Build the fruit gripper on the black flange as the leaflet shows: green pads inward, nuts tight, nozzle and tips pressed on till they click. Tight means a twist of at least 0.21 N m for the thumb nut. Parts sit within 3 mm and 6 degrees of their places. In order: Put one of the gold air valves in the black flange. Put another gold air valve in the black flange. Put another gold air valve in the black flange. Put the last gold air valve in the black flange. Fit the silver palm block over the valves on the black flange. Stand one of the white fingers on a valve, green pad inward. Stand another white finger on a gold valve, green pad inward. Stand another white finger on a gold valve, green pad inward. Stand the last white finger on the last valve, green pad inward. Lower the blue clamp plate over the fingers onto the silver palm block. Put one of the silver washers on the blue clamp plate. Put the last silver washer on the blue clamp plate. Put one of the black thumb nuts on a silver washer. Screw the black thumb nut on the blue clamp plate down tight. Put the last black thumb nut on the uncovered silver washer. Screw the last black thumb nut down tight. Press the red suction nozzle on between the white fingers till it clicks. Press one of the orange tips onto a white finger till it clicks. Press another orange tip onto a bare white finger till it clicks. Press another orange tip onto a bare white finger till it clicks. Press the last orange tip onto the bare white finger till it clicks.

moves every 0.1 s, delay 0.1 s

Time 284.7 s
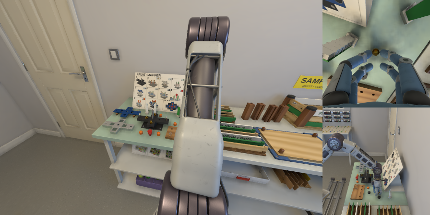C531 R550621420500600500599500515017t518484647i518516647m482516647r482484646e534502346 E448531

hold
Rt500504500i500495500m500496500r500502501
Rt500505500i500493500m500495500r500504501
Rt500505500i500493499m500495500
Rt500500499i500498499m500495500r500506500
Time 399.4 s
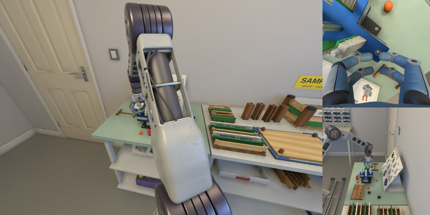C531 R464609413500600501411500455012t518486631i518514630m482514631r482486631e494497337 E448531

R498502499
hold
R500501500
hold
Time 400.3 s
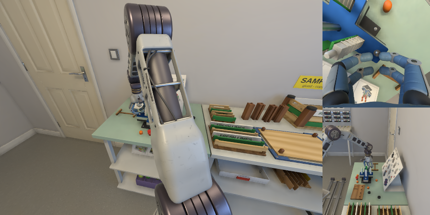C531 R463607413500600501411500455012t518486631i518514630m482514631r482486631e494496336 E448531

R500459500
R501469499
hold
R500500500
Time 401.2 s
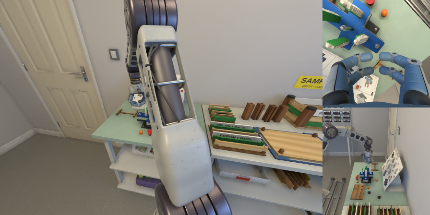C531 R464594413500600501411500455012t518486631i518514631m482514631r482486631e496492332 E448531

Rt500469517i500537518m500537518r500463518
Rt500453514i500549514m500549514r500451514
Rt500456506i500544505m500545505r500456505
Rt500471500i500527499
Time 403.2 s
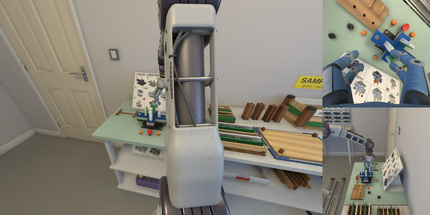C531 R513585410500600501409500458066t518455646i518537646m482537647r482463646e516484322 E448531

R561508494500502500500t500508500i500488500m500488500r500512500
R556517495t500509500i500495500m500495500r500505500
R547532497t500510500i500495500m500495500r500505500
R532546498t500511500i500497500m500496500
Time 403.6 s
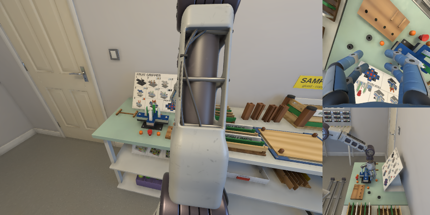C531 R536592408499600501408499460046t518466646i518527646m482528647r482473646e525485324 E448531

R515554499t500502499i500496499m500495499r500504499
R504553500t500511497i500481494m500481494r500519494
R500545500t500502500i500499500m500499500r500501500
R500533500t500503501m500503501
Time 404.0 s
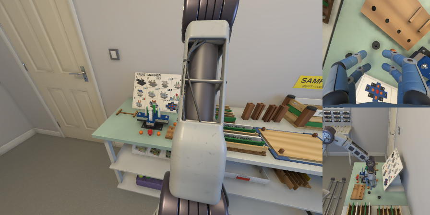C531 R540611408499600500408499460027t518474645i518517644m482517644r482483644e528490332 E448531

R499521500t500500502i500509503m500509503r500491503
R500512500
hold
R500501500
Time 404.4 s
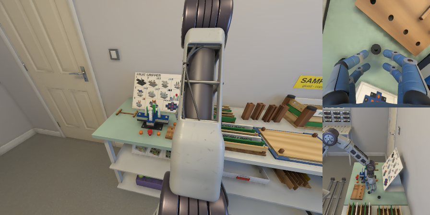C531 R540619408500600501408500460033t518475647i518524646m482524646r482476646e528494337 E448531

hold
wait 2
R500507499
R500514499
R500516499499501500500
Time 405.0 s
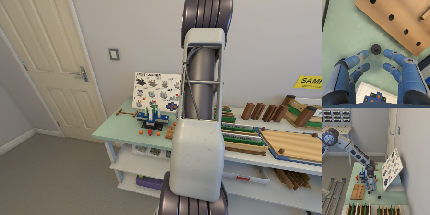C531 R540620408500600501408500460033t518476647i518524646m482524647r482476647e529494337 E448531

R500511499
R500506500
hold
hold
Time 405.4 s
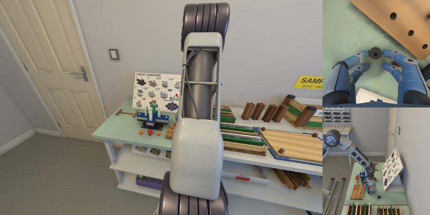C531 R540625407500600500408500461033t518476647i518524646m482524647r482476646e529496340 E448531

Rt500502500i500499500m500498500r500501500
Rt500505500i500495500m500495500r500504500
Rt500505500
Rt500505500m500495500r500504500
Rt500501500i500501500m500495500r500504500
Rm500495500r500504500
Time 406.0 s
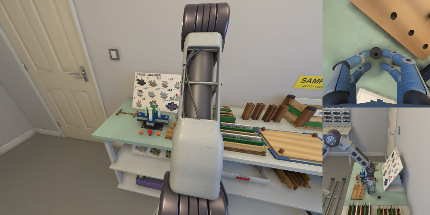C531 R540625407500600500408500461026t518480647i518521647m482519647r482480646e529496340 E448531

Rr500504500
Rt500512496i500484495m500487495r500513495
Rt500522491i500469487m500474486r500526487
Rt500529486i500460479m500466479r500534480
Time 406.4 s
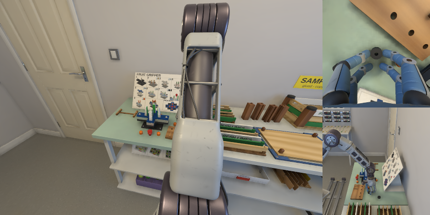C531 R540625407500600500408500461024t518481647i518521646m482513646r482486646e529496340 E448531

R500499500t500526487i500464481m500477486r500523486
R500491500t500525488i500466483m500480489r500520489
R500480500t500523490i500469485m500482491r500517491
R500464500t500521491i500470486m500484492r500516492
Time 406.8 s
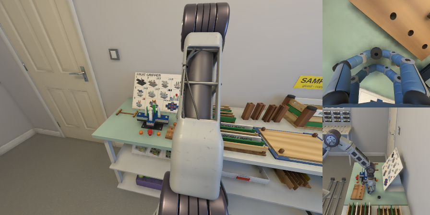C531 R540623407500600500408500461020t519483646i518519646m482505642r482494642e529494338 E448531

R500451500t500520491i500472487m500485492r500515492
R500441500500499500500t500519492i500473488m500487493r500513493
R496438500500498500500t500518492i500475489r500512494
R482444500500492500500t500518493i500475490m500488494
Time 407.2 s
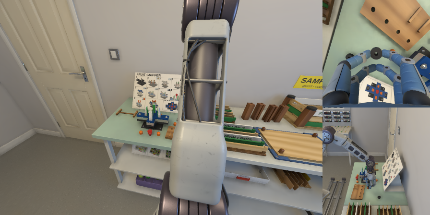C531 R539602407500600500408500460021t519482646i518519646m482505642r482494642e527487327 E448531

R466454500500485500500i500476490m500489494r500511495
R450471502500478500500t500517493m500489495
R440484502499474500500
R435492502499472500500t499516494i500477491m500491496r500510496
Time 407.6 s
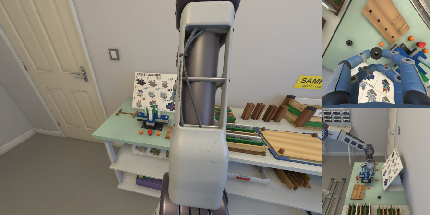C531 R524586407500600501420500440021t519482646i518519646m482505642r482494642e519483321 E448531

R435493501500472500500i500478492r500509496
R436493501500472501500t499515494i500479492m500492496r500508496
R436493502500471501500
R436492502500471501500t500513495i500480493m500494497r500506497
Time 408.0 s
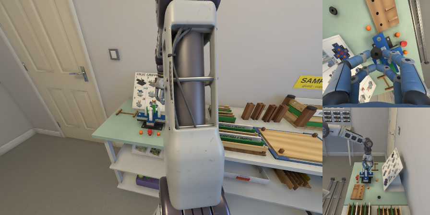C531 R501583408500600500446500416021t518483647i518519647m482505643r482494643e512483321 E448531

R435493502500472500500i500481493
R436496502500472500500m500495497
R439505502500474501500t500512495i500482493r500505497
R456525501500481501500
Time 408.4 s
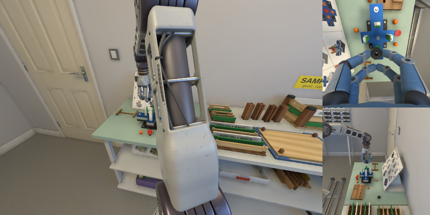C531 R474580408501600500484501401021t518482647i518520647m482505643r482493643e502486323 E448531

R474543501500488501500
R490549501t500514495i500480492m500493497r500507497
R497542501t500515494i500478491m500492496r500508496
R500529500r500509496
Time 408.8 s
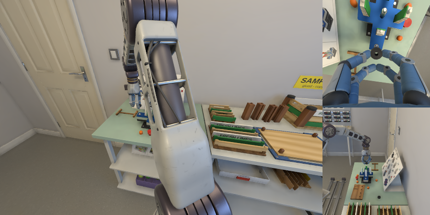C531 R461594408500600500504500400021t518482647i518519647m482505642r482493642e495491329 E448531

R500518500
R500508499
hold
hold
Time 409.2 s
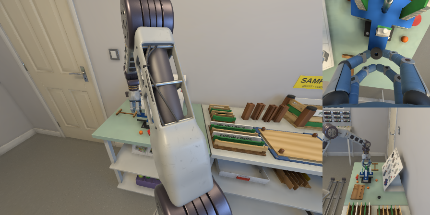C531 R461603408500600500504500400021t518482647i518519646m482505642r482494642e493493332 E448531

hold
hold
R500502501
R500504501i500479492m500492497r500508497
R500505501
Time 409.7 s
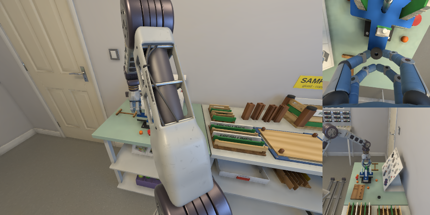C531 R461603408500600500504500400021t518482647i518519646m482505642r482494642e493493332 E448531

R500504500
R500503500
Rt501513495i499480492m500493497r500507497
Rm500494497r500506497
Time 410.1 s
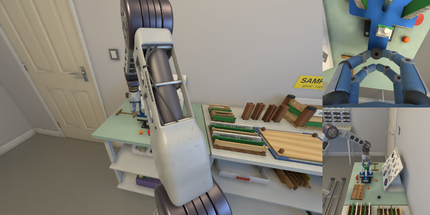C531 R461605408500600500503500400021t518483646i518520647m482505643r482493643e493494333 E448531

Rt500512496i499481493
R500501501500502500500i499482493m500495497r500505497
R501501503500515500500i499482493r500505498
R501501505500529500500
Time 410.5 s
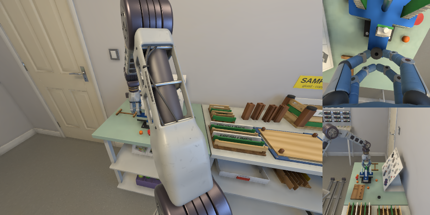C531 R461605409500600500496500400021t518483647i518520647m482505642r482493642e493494333 E448531

R502501506500537500500
R502501505500537500500
R502501503500524500500t500511495i499482493m500496498r500505498
R501501501500510500500
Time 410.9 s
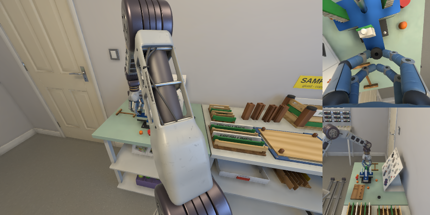C531 R461605410500600500454500411021t518483647i518520646m482505642r482493643e493495334 E448531

Ri499482494
Rt501513495i499480493m500493497r500506497
Rt500511496i499484494m500494497
Rt500504499i500494498m500498499r500502499
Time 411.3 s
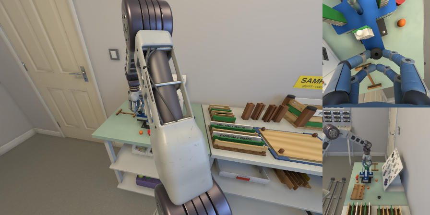C531 R461605411500600500451500413021t518482646i518519646m482506642r482493643e493495335 E448531

Rt499500500i500501500m500501500r500499500
Rt500499500
R500501500t500499500i500501500m500501500r500499500
Rt500499500m500501500r500499500
Rt500497500i500503500m500503500r500497500
Rt500494500i500505500m500510502r500491502
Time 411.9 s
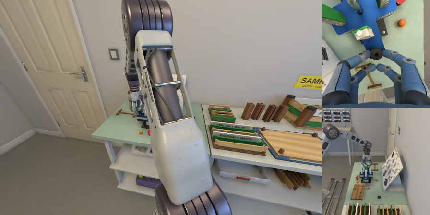C531 R461605411500600500451500413026t518480647i518522647m482507643r482492643e493495335 E448531

Rt500495500m500513503r500488503
Rt500498500i500502500m500512503r500489503
Ri500499500m500508502r500492502
Ri500498500m500505501r500495501
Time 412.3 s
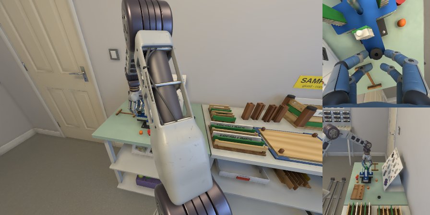C531 R461605411500600500451500413035t518475647i518526647m482519645r482481645e493495335 E448531

hold
hold
R508499503500482500500t501503500i500497500m500499500r500501500
R513499505500467500500t501505499i500494499m500495499r500505499
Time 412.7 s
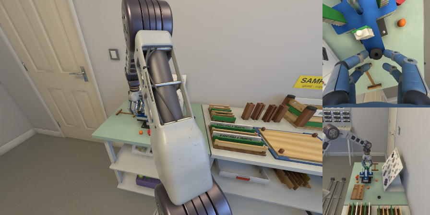C531 R461605411500600500452500412033t518476647i518524647m482523646r482477646e493495335 E448531

R503499502500473500500t500502500i500499500m500499500r500501500
R488500498501488500500t500503499i500492498m500497499r500504499
R481500504t500499500i500494499m500501501r500499501
R482500509i500493499
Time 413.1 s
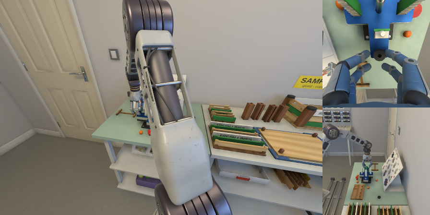C531 R460605411500600501482501402032t518480646i518527647m482520646r482480646e493495335 E448531

R486500495i500492499
R492500477i500490498
R503499481i500495499
R514501497i500501500
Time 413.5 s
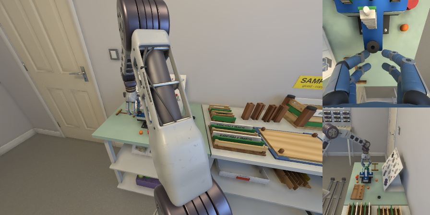C531 R457605407500600501482501402027t518476647i518519646m482522647r482479647e492494332 E448531

R521501498t500503500
R521501492499501500500
R515500504t501506499
R508501521
